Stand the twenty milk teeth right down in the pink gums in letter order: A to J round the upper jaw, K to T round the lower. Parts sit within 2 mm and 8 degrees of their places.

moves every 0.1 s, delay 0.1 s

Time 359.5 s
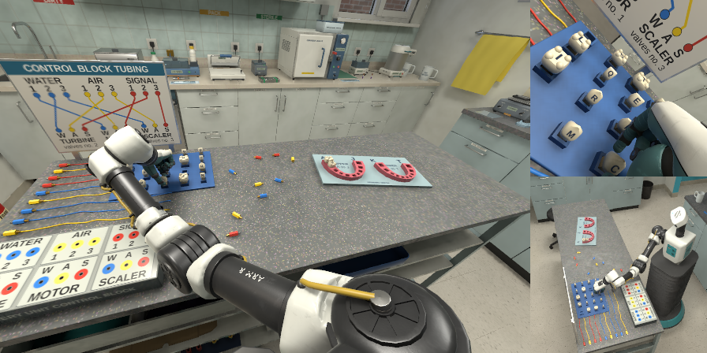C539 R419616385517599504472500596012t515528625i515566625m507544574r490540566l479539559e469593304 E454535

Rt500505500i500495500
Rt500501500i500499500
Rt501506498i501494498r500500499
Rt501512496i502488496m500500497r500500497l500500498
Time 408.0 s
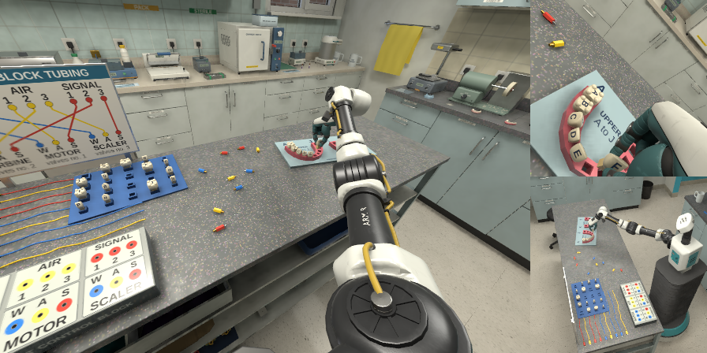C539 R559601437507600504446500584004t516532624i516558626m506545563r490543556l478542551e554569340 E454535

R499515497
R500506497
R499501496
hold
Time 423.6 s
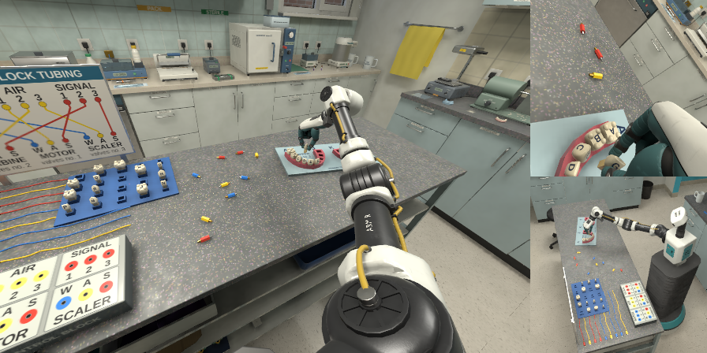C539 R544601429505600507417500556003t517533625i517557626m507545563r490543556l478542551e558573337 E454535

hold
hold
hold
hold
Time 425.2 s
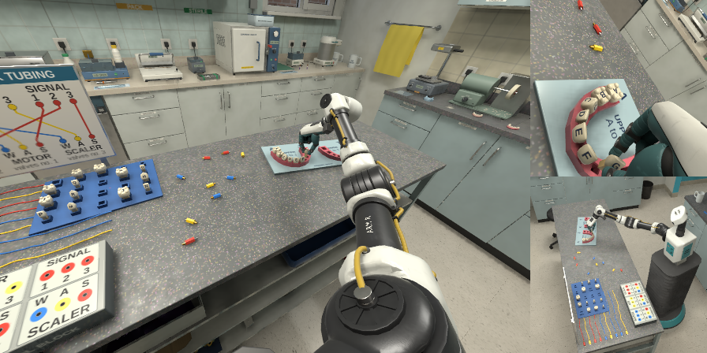C539 R546608429505600507418500557003t517533624i517557626m507545563r490543556l478542551e560575336 E454535

hold
R500499497
R500501498
R500503498
R499504497
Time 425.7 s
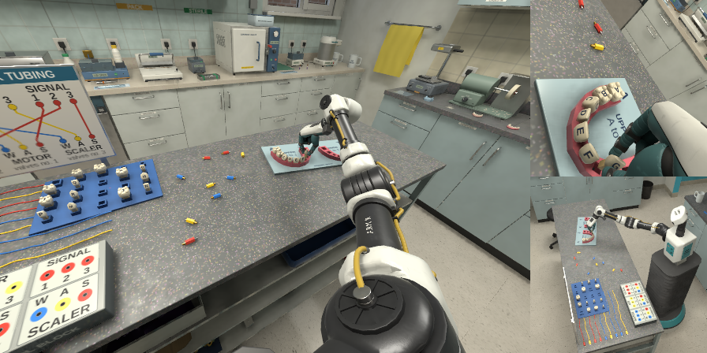C539 R546608429505600507418500557003t517533624i517557626m507545563r490543556l478542551e560575336 E454535

R500504496
R500503497
R500503497
R499504497
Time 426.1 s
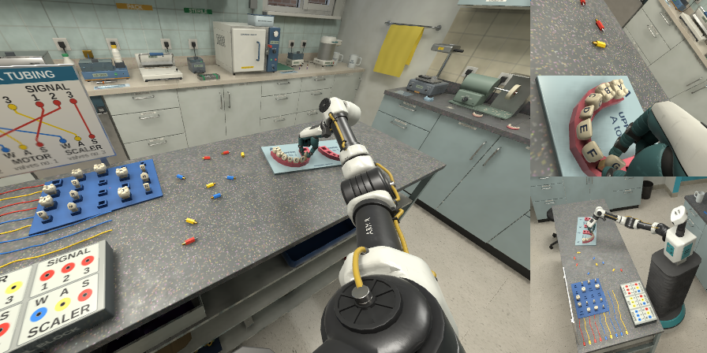C539 R546611429505600507418500557003t517533624i517557626m507545563r490543556l478542551e560576335 E454535

R500504497
R500504497
R499504497
R499504497
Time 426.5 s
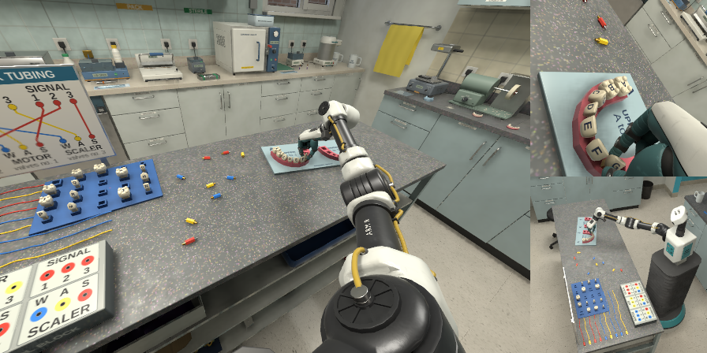C539 R546614429505600507418500557003t517533624i517557626m507545563r490543556l478542551e561577335 E454535

hold
R500498497
hold
hold
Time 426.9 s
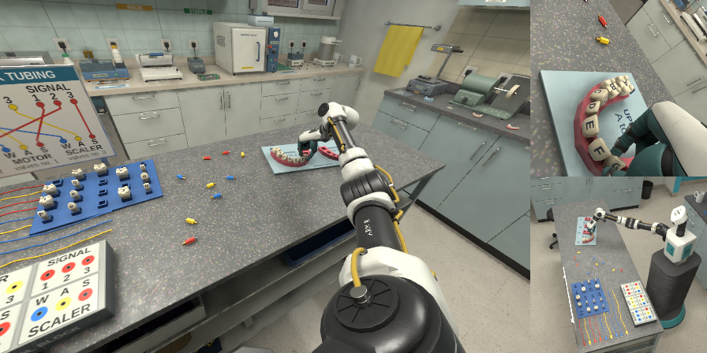C539 R546614429505600507418500557003t516533624i517557626m507545563r490543556l478542551e561577335 E454535

hold
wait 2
Rt501510497i500491497
R500496497t500502500i500498500
R500494497t500498500i500502500
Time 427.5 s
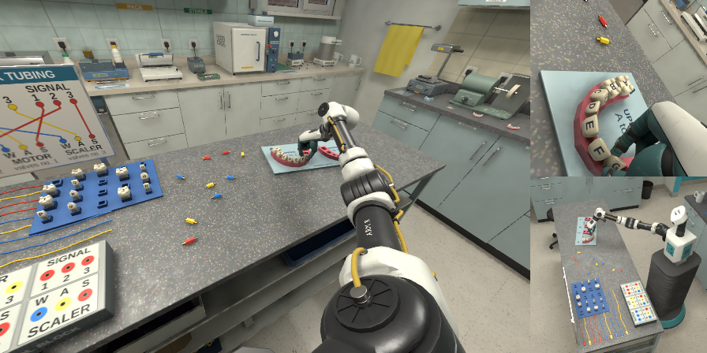C539 R546614429505600507418500557004t516532624i516557626m507545563r490543556l478542551e561577335 E454535

R499491498t500496500i501503500
R498485497t500493499i500509499m500500502r500499501l500499501
R496480496t499485499i499518499m500501504r500499502l500500503
R490480495t499490500i498514500m500499506r500498506l500499504
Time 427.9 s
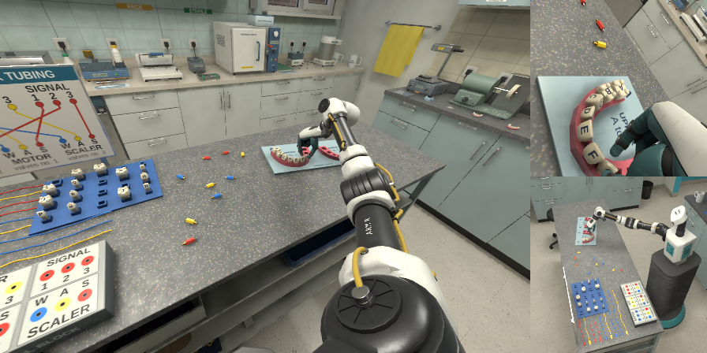C539 R546610429505600507418500557012t516527624i517563626m507545564r490543556l478541552e560576335 E454535

R481483494500502500500m500500506r500499504l501497504
R468487493500503501500i499501500m500499505r500499507l501498505
R458492492500504501500t500501500m500499505r500499505
R451495490499504501500
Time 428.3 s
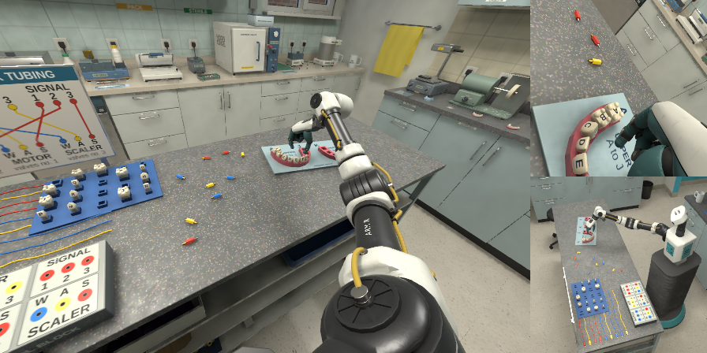C539 R535604427505600507419500559026t515518624i515574626m507545571r490541563l478539557e560577335 E454535

R447496490499504500500r500500502l500500502
R446496490500504501500r500500501
R446497489500505501500
R448497488499505501500
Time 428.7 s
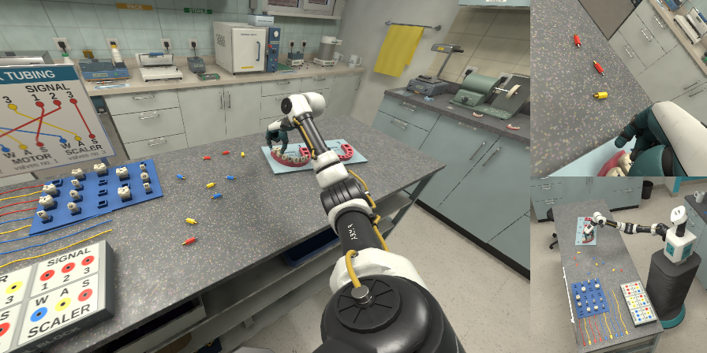C539 R513603424504600506423499564024t515519624i515574625m507544574r490540566l478539560e551585336 E454535

R447497488499504501500
R447497488500504500500
R447498486500505500500
R448498486499505501500
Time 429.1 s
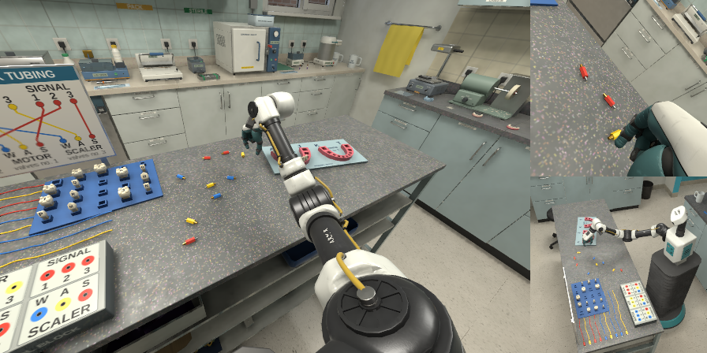C539 R487603418504600504429500570024t515519624i515574625m507544574r490540566l478539560e528593335 E454535

R447498485499504501500
R448499484500504500500
R448500483500505500500
R448500483500505501500
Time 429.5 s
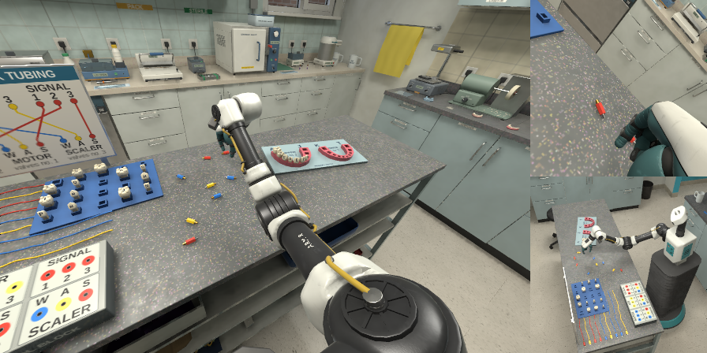C539 R466603413503600503433500574024t515519624i515574625m507544574r490540566l478539560e512594333 E454535

R449500482500504501500
R449500481500504501500
R449500481500505500500
R449501480499505500500
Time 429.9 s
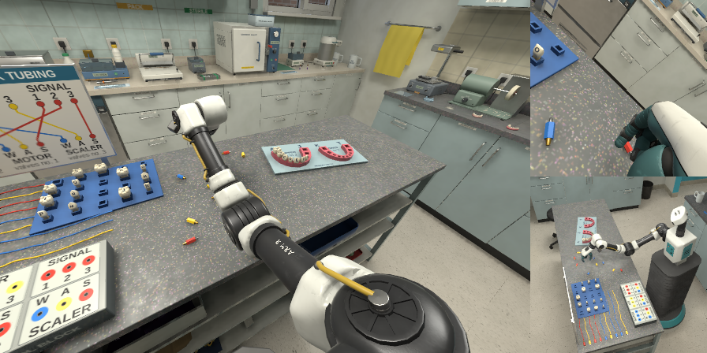C539 R444604406502600502439500579024t515519624i515574625m507544574r490540566l478539560e494594326 E454535

R450501479500504501500
R451501479500504501500
R451501478500504501500
R455502480500504501500
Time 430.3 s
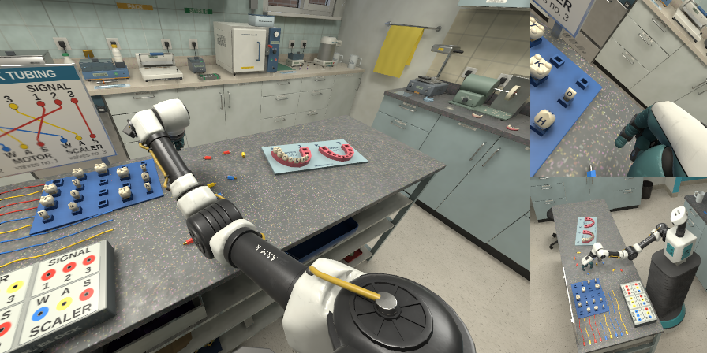C539 R422605397501600500444500583024t515519624i515574625m507544574r490540566l478539560e479589318 E454535

R460502481500504501500
R468501485500503501500
R476502488500502500500
R485502492500502500500
